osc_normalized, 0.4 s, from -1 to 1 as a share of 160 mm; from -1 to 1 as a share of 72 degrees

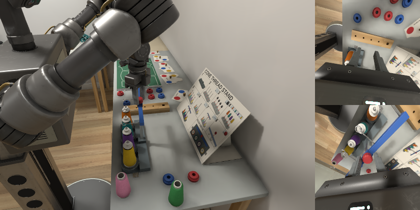R 394 -29 261, 0 0 -100, 70 71 0, 36. L 439 240 242, 0 0 -100, 100 -9 0, 38. Base. Camera 291 -661 675, 22 79 -57, 96 -27 1

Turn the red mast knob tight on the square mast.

[0.002, -0.003, 0.002, 0.004, 0.003, 0.650, 0.34, 0.000, 0.000, 0.000, 0.000, 0.000, 0.000, 0.30, 0.000, 0.000, 0.000]
